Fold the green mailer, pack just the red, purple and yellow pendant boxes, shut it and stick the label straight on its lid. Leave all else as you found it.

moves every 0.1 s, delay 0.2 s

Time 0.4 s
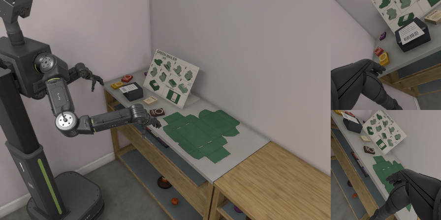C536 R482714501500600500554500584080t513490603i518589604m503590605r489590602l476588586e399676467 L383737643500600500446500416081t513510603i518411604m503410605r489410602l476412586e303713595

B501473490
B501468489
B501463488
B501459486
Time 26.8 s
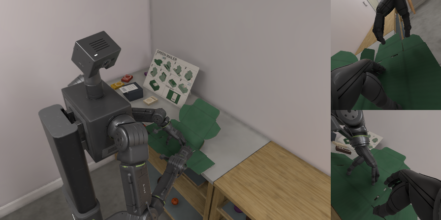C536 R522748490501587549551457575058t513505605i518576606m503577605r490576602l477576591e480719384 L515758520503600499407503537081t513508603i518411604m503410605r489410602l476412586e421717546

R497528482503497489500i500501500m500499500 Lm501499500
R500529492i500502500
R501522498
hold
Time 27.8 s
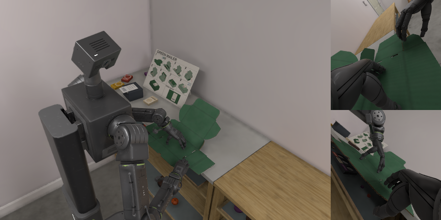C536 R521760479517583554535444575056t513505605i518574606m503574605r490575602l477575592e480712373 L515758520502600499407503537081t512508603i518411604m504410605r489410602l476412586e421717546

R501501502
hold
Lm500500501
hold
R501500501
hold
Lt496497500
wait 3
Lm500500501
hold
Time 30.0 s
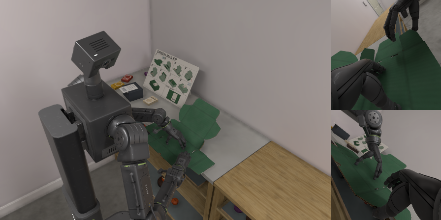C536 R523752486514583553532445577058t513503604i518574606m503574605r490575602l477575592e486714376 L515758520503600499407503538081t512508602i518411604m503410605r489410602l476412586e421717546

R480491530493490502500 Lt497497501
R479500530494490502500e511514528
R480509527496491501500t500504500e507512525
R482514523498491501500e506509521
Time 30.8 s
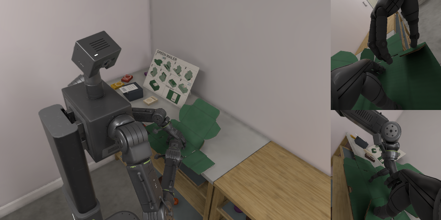C536 R510749503500590544514457589055t512506604i518574606m503574605r490575602l477575592e496719390 L515758520503600499407503538081t513508603i518411604m504410605r489410602l476412586e421717546

Rt502500501e501500500
Rt501499501 Lm499501501
hold
R501500500t500498500
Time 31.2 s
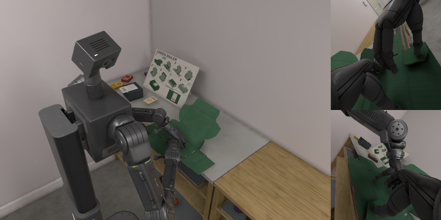C536 R509752504499590544512457589053t513508604i518574606m503574605r490575602l477575592e497719391 L515758520503600499407503538081t513508603i518411604m504410605r489410602l476412586e421717546

R504494497500502501500
R508486492499504501500t500497500
R514481486496506501500
R520482482493505500500t500498499
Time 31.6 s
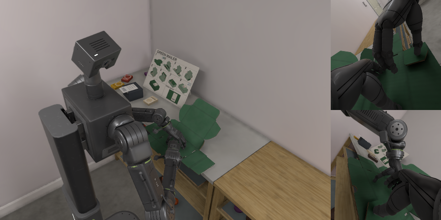C536 R509751504499590544512457589054t513507605i518574606m503574605r490575602l477575592e497719391 L515758520503600499407503538081t513508603i518411604m504410605r489410602l476412586e421717546

R522486484491498500500
R520491490490490499500
R517494494491485499500
R515496496492484499500t500501500
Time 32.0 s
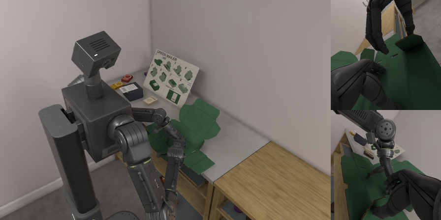C536 R515745498500593537517463591056t513505604i518574606m503574605r490575602l477575592e500716387 L515758520503600499407503538081t513508603i518411604m503410605r489410602l476412586e421717546

R511497498495488499500
hold
R502500500499498500500
R501500500
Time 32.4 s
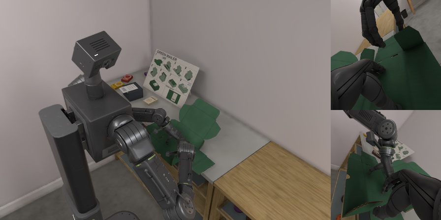C536 R520743496496596528499472596056t513505604i518574606m503574605r490575602l477575592e515707388 L515758520503600499407503538081t513508602i518411604m504410605r489410602l476412586e421717546

hold
hold
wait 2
L498499501500499501500t499487503i500505501m500506500r500505500l500503502
R500501502500499500500t500498500i500502500m500502500r500502500l499503499 L497491501500498500500t500488502i500510501m500511500r500511500l500508504
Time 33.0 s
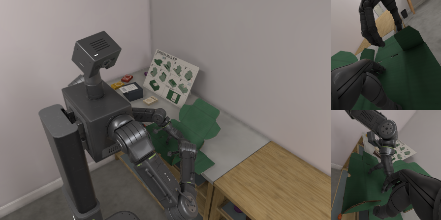C536 R521743496496596527498473596056t513505604i518574606m503574605r490575602l477575592e516706388 L515758520503600499407503538081t513508602i518411604m503410605r489410602l476412586e421717546

R503501505498493499500t500492500i500508500m500508500r500507500l499507497 L492486499499494497500i500513501m500512500r500512500l500509504
R506502509497487498500t500487500i500511500m500513500r500513500l499511495 L486485497498489493500i500510500m500511500r500511500l500509504
R508502512495482497500t500487499i500510499m500513500r500510500 L480488494498485490500t500497500i500504500m500505500r500505500
R508502513495481497500i500508499m500509500r500508500l500507497 L478490494497483488500t500501500i500499500m499500500r500503500
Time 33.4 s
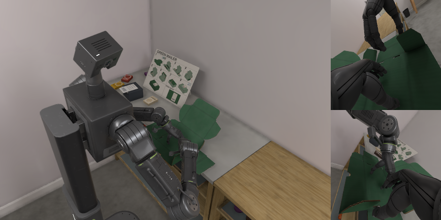C536 R522744497495597525493474596065t513501604i518579606m503578605r490579602l477577591e517706389 L514755521504600499406504534063t513497605i518423606m503421605r490421602l476420590e420717547

R509502514495481497500r500504500l499506497 L478492494497482488500t501483499i500508500m500504500
R510502514495481497500 L479493494497482488500t500499500i500502500m500502500r500501500
R510503514495481497500t500499500 L479494494497482488500t500489500i500506500m500505500
R509503514495481497500 L479494493498482488500t499508500i500497500m501500500
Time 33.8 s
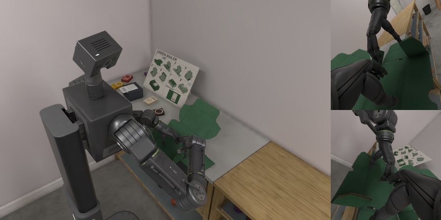C536 R525745501493598518470481593080t513490603i518589604m503590605r489589602l477586587e524704398 L507751518519598498403519513050t513489605i518428606m503425605r490425602l476424591e406721542

R505506518495486498500 L478496492498482488500m500499500
R502509523495491497500 L478499490499482488500m500499500
R500515532495494496500 L477504488500483488500
R499519538494494496500 L477508486502483487500
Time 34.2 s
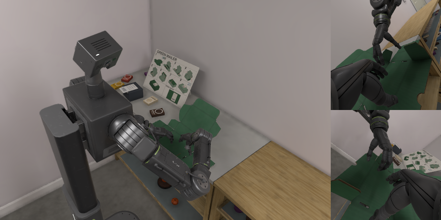C536 R528747507493599510451487586080t513489603i518589604m503590605r489590602l476588586e529704410 L501749516533594500406533490054t512493605i518427606m504427605r490426602l476424591e392725529

R499520537494494496500 L479513487503483487500
R499519531495495496500 L482518489503484488500
R499518519497497497500 L488524492503487490500
R499516508 L494527495503490492500
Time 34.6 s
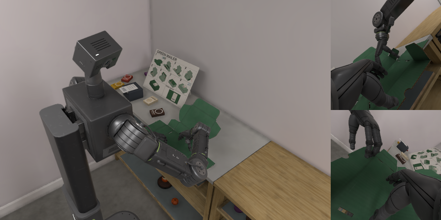C536 R529754521497600502443497582080t513489603i518589604m503590605r489590602l476588586e528705431 L493753512548587512418549470056t512495605i518427606m503427605r490426602l476424591e378724498

R499513502 L497520497
R499510500 L499510498
L499503500
hold
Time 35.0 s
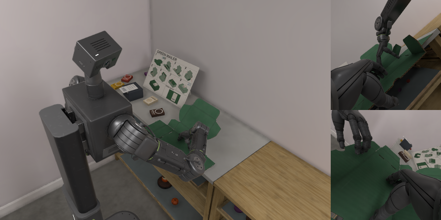C536 R529758523498600502442498581080t513489603i518589604m504590605r489590602l476588586e527706434 L491760511553583518425556465056t512495605i518427606m503427605r490426602l476424591e379721481

hold
hold
Rm499500502
Rt500502501
Rm499501502
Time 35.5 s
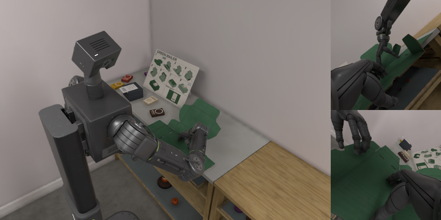C536 R528758523498600503442497582080t513488603i518589604m504589604r489590602l476588586e527706434 L491760511553583519425556465056t512495605i518427606m503427605r490426602l476424591e380721480

L501500501
L501501502
hold
Rt500502501
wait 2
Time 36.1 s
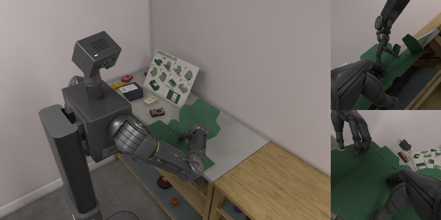C536 R528758523498600503442496581080t513489603i518589604m504589605r489590602l476588586e527706434 L491760511553583519425556465056t512495605i518427606m503427605r490426602l476424591e380721481

Rt500503501 L505500506
Rm498501501 L510499511501500500500
L512493513e507509521
L510486512
L508478509
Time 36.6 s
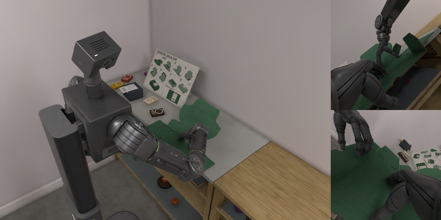C536 R528758523498600503442497582080t513489603i518589604m504589605r489590602l476588586e527706434 L493760513553583519425556465056t512495605i518427606m503427605r490426602l476424591e381722482

L506473507
Rm499501501 L508470507t500496500
L511471509499500500500
L516476513497500504500t499492501e517510536
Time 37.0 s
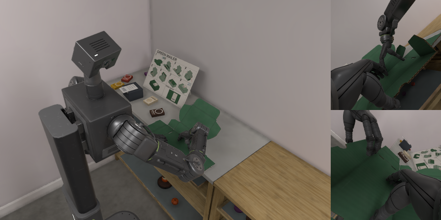C536 R528758523498600503442497581080t512489603i518589604m503590605r489590602l476588586e527706434 L496754516553583520425556465061t513500604i518427606m503427605r490426602l476424591e382724490

L520482516495500509500t499491501e526511547
Rt501503501 L521491517493500515500t499490501e535510552
Rm501501501 L520500515492500518500t499489500e540506551
Rt501503501 L516507511491500520500t500488500e540504541
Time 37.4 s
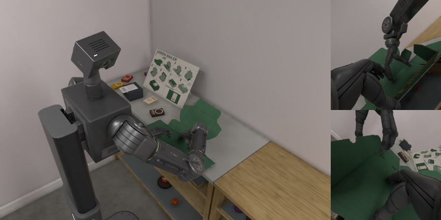C536 R528758523499600503442497582080t512489603i518589604m502590605r489590602l476588586e527706434 L500745519549585517423552463061t513500604i518427606m503427605r490426602l476424591e387727501

R499508499m501501501 L512513509490500521500t500488500
L509521506490501521500t500488500e533500523
L506526504491501519500t500488500e527497522
Rt501502501 L503526503494500514500e518497517
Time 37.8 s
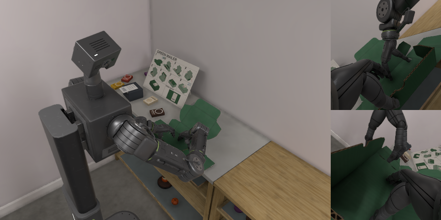C536 R529758523498600503442497582080t513490603i518589604m502590605r489590602l476588586e527706434 L505747523528596508413528459058t513498604i518427606m503427605r490426602l476424591e400729515

Rm502500501 L501523502496500509500
L501519502497500506500
L501517502498500504500t499495501
L501514502t499497501
